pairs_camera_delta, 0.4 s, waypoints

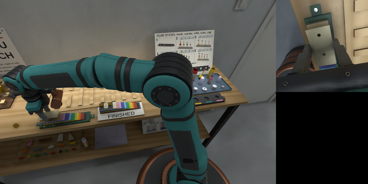R -445 107 720, -1 70 71, -22 -70 68, 43. Camera 1448, 2 -70 -71

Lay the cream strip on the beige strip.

position x=-3 y=+3 z=+0 rotation rx=-0.1 ry=+0.6 rz=+1.1 grip=-5
